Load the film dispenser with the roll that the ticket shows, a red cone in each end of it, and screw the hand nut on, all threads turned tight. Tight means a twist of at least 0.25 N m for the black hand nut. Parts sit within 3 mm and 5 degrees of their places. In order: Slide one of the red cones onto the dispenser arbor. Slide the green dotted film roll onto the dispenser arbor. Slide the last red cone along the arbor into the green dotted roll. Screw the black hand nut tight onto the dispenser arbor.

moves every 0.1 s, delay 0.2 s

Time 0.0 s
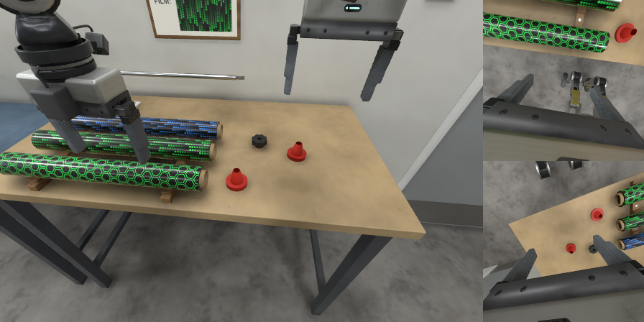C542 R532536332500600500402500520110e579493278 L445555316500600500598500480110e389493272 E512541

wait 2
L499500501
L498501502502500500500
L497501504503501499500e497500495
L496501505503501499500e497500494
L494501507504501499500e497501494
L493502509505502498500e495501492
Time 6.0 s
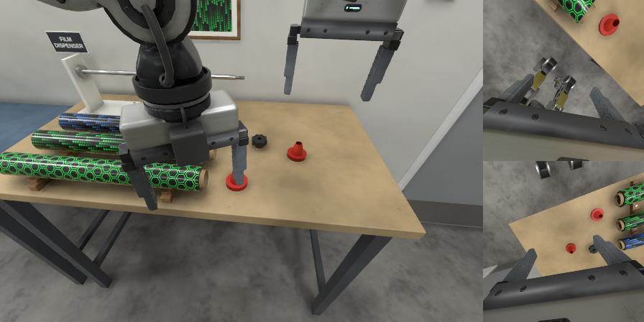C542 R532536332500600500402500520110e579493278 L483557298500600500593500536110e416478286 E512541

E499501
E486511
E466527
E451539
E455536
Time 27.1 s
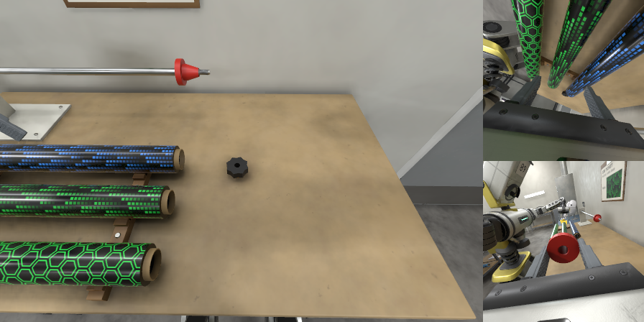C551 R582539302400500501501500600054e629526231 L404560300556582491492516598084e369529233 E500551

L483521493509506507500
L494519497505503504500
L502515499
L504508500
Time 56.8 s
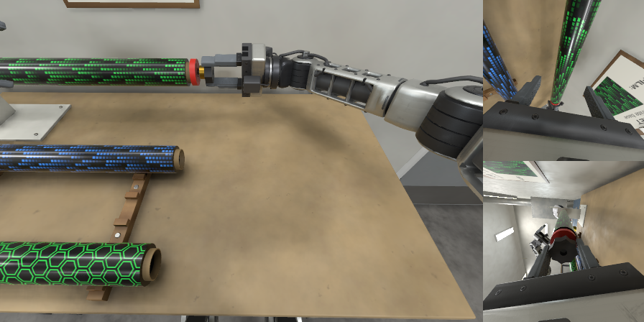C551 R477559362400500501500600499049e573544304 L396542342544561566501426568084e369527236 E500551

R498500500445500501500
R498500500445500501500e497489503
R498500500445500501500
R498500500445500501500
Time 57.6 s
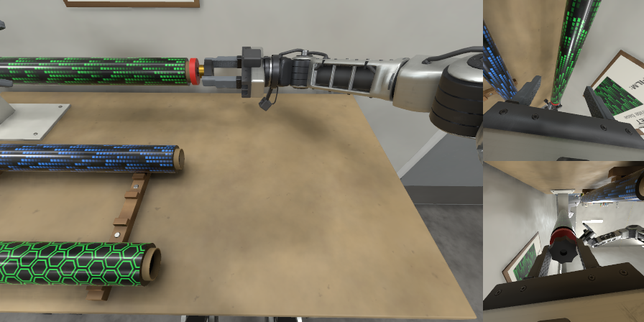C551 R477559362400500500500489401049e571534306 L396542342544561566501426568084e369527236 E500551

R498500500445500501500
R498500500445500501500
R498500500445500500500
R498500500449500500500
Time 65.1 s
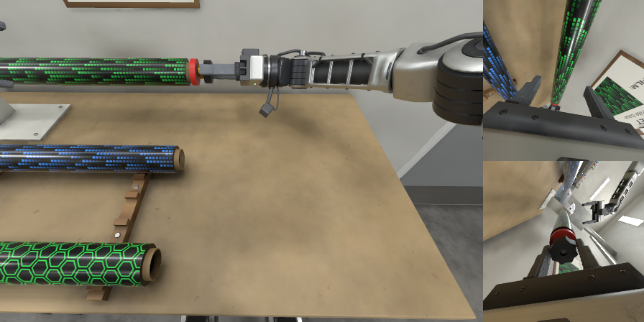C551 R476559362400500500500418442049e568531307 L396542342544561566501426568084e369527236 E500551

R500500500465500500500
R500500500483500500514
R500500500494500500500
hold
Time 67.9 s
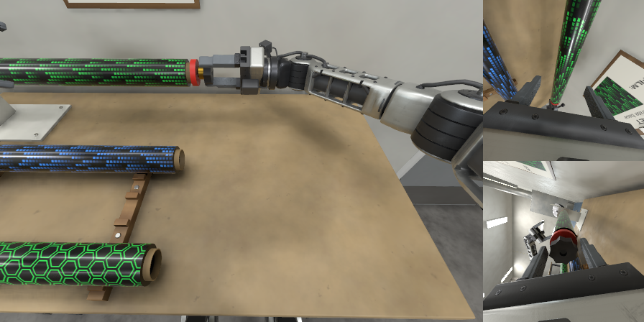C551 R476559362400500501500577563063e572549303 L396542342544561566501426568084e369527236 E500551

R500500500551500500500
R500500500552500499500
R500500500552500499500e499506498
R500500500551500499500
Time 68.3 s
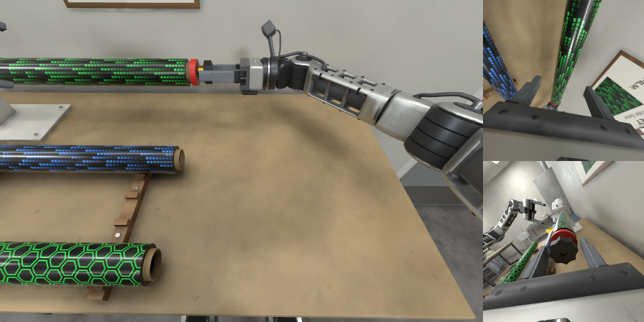C551 R476559362400500501501500600063e571553302 L396542342544561566501426568084e369527236 E500551

R500500500551500499500
R500500499548500500500
R500500500530500500500
hold
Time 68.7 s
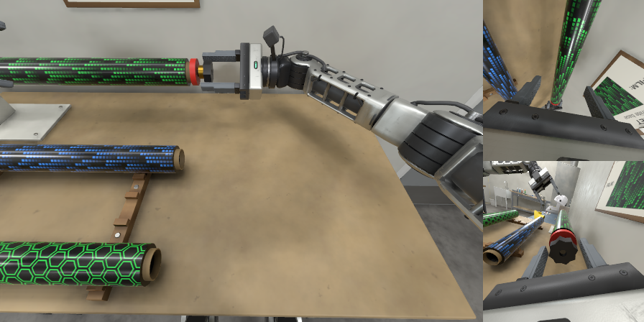C551 R476559362400500501500437578063e570556301 L396542342544561566501426568084e369527236 E500551

hold
R500500500500500500480
hold
hold
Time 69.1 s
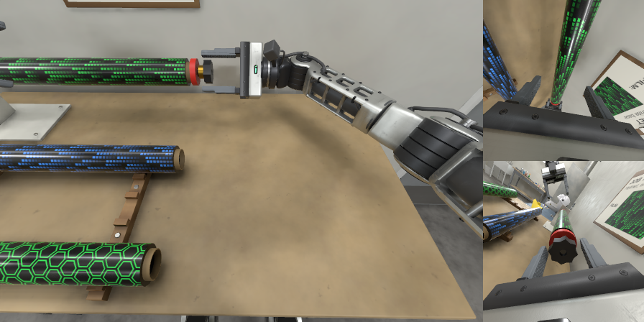C551 R476559362400500501500425566063e570556301 L396542342544561566501426568084e369527236 E500551

hold
hold
R500500500499500500492
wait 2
R500500500477500500500
R500500500454500501500
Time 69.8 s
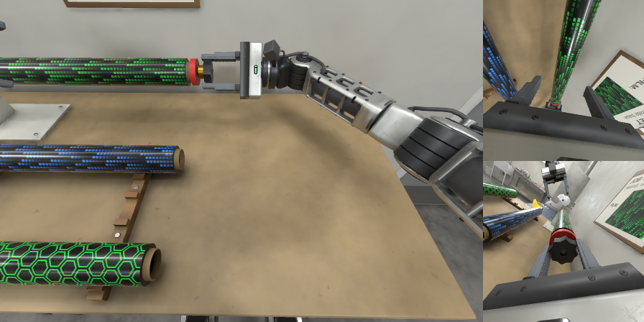C551 R476559362400500501500425566049e570556301 L396542342544561566501426568084e369527236 E500551

R500500500446500501500e504488503
R500499500445500501500
R500499500445500501500
R500499500445500501500
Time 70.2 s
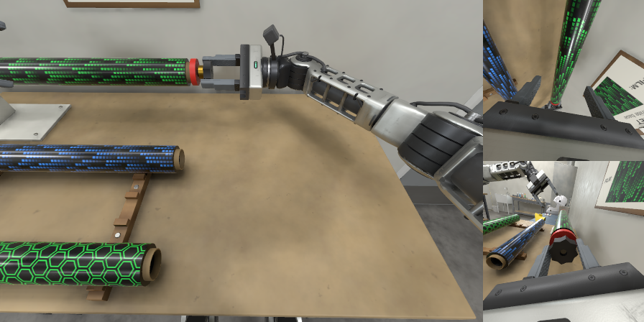C551 R476559362400500501501491600049e571552302 L396542342544561566501426568084e369527236 E500551

R500500500445500501500
R500500500445500501500
R500500500445500501500
R500500500445500501500e501487503
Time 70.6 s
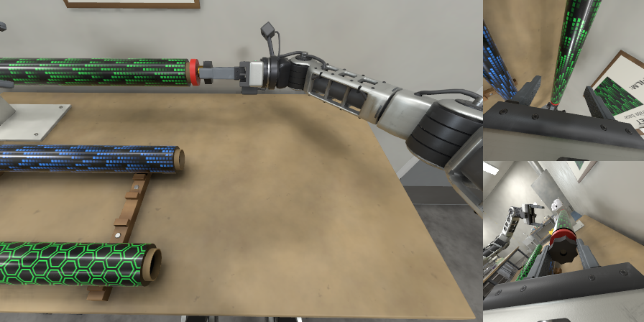C551 R476559362400500500500560580049e572549303 L396542342544561566501426568084e369527236 E500551

R500500501445500501500
R500500501445500501500
R500500501445501500500
R500500500445501500500
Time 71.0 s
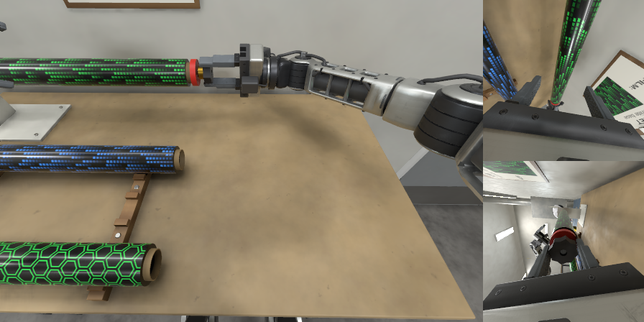C551 R476559362400500500500600498049e572544305 L396542342544561566501426568084e369527236 E500551

R500500500446500501500
R500500500446500501500e497487503
R500500501445500500500
R500500500445500500500
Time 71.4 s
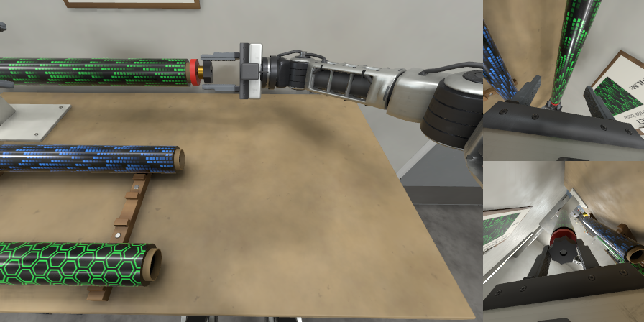C551 R476559362400500500500574432049e571539306 L396542342544561566501426568084e369527236 E500551

R500500500445500500500
R500500500445500501500
R500500500445500500500
R500500500445500500500
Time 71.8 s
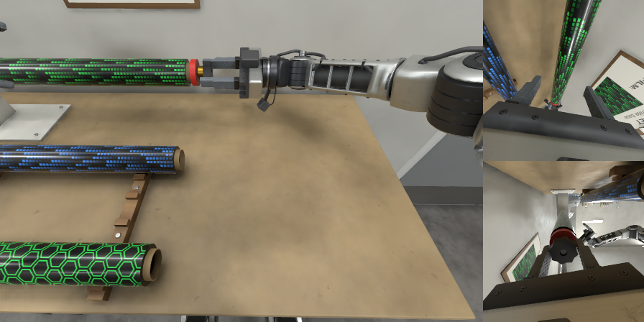C551 R476559362400500500500488401049e570535306 L396542342544561566501426568084e369527236 E500551

R500500500445500501500e495488501
R500500500445500501500
R500500500445500500500
R500500500448500500500
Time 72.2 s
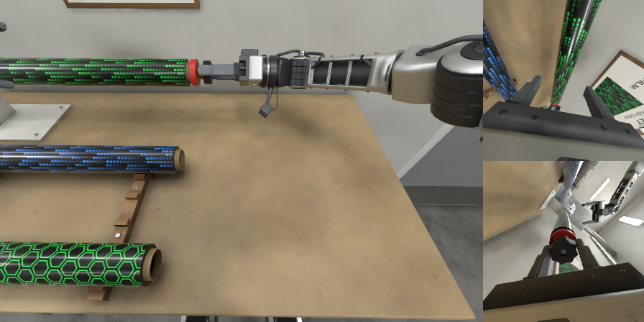C551 R476559362400500500500425434049e568530307 L396542342544561566501426568084e369527236 E500551

R500500500465500500500
R500500500483500500514
hold
hold
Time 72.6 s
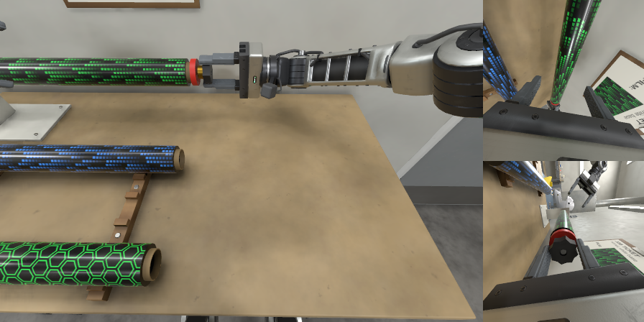C551 R476559362400500500500400492060e567529307 L396542342544561566501426568084e369527236 E500551

hold
R500500500504500500500
R500500500522500500500
R500501500541500499500
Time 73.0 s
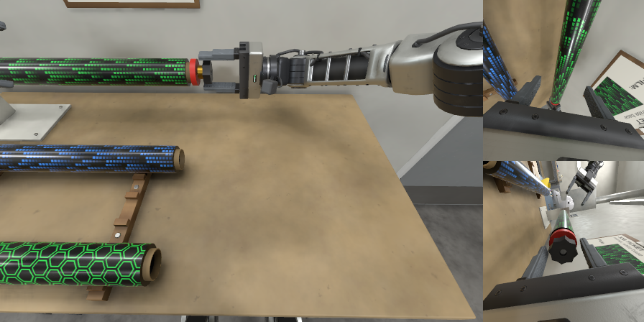C551 R476559362400500500500400493063e567529307 L396542342544561566501426568084e369527236 E500551

R500500500549500499500e504505499
R500500500551500500500
R500500500552500500500
R501500500552500499500
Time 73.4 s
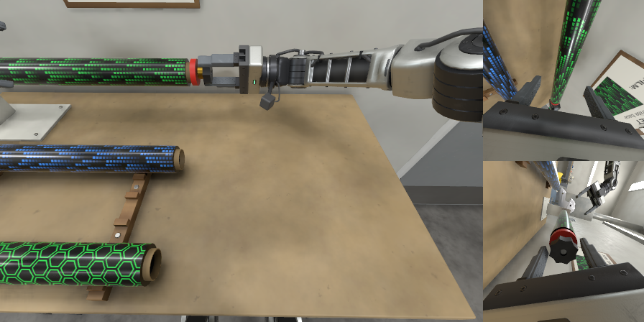C551 R476559362400500500500429430063e568532307 L396542342544561566501426568084e369527236 E500551

R500500500551500499500e503505499
R500500500551500499500
R500500500551500499500
R500500500552500500500
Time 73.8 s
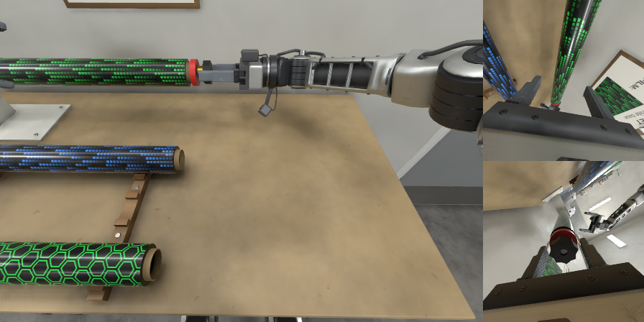C551 R476559362400501500500490401063e570535306 L396542342544561566501426568084e369527236 E500551

R500500500552500500500
R500500500551500499500e502507499
R500500500551500499500
R500500500552500499500
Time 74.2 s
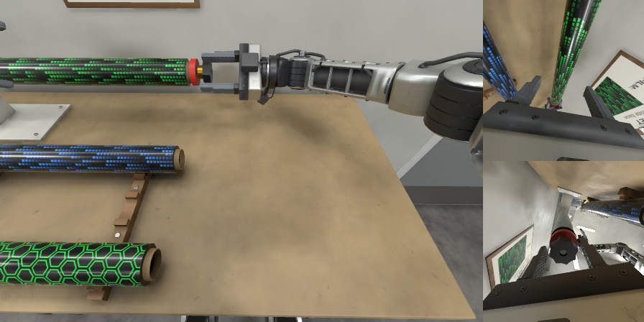C551 R476559362400500501500563423063e571539306 L396542342544561566501426568084e369527236 E500551

R500501500551500500500
R500500500551500500500
R500500500551500499500e500506499
R500499500551500499500
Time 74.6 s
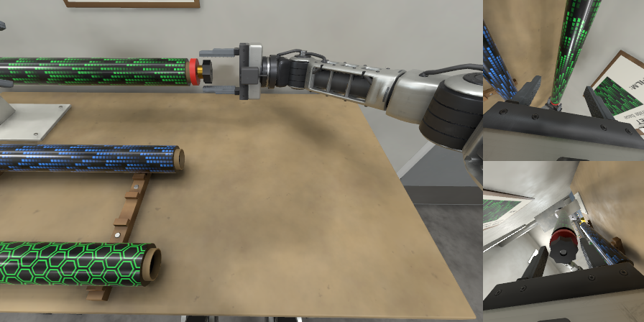C551 R476559362400500501500599490063e572544305 L396542342544561566501426568084e369527236 E500551

R500499500552500499500
R500501500552500499500
R500500500551500500500
R500500500551499500500
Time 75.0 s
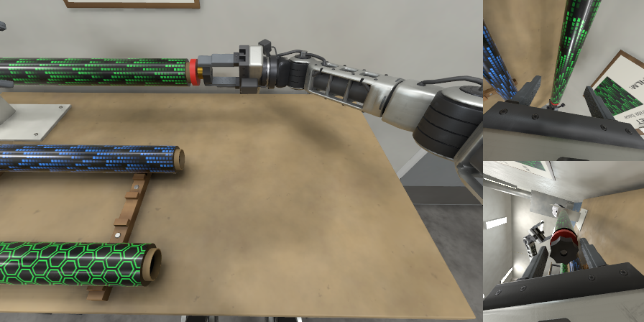C551 R476559362400501501501571571063e572548304 L396542342544561566501426568084e369527236 E500551

R500500500551500499500
R500500500551500499500e499507498
R500500500552500499500
R500500500552500499500
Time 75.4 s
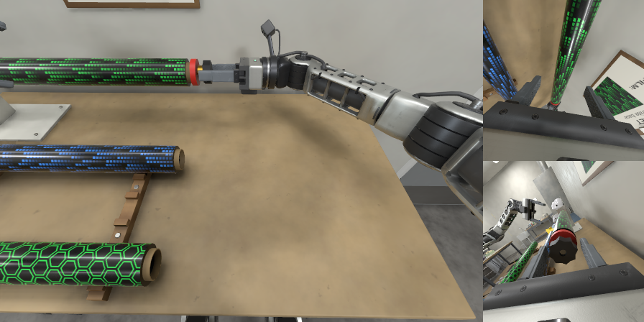C551 R476559362400500501501501600063e571552303 L396542342544561566501426568084e369527236 E500551

R500500499551499500500
R500500499547499500500
R499500500530500500500
hold
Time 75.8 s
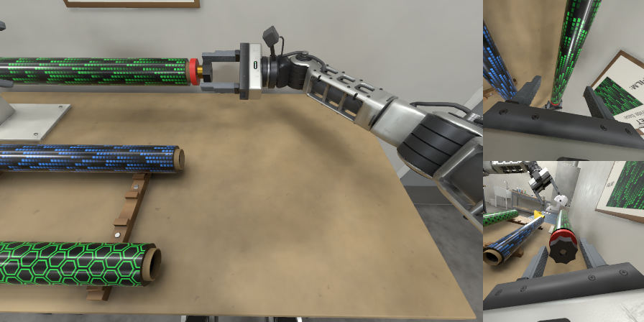C551 R476559362400500500500437578063e570556301 L396542342544561566501426568084e369527236 E500551

hold
R500500500499500500481
hold
hold
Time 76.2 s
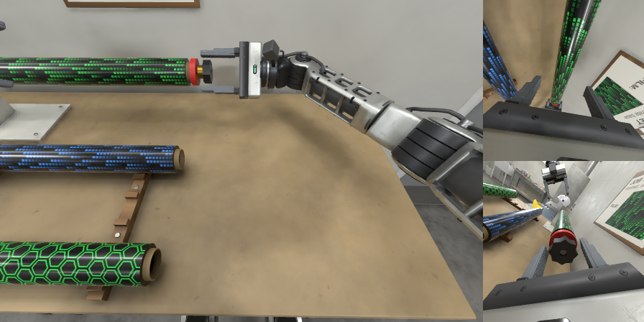C551 R476559362400500500500425566051e569557301 L396542342544561566501426568084e369527236 E500551

hold
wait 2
R500500501477500500490e503492502
R500500500454500500500
R500500500446500500500
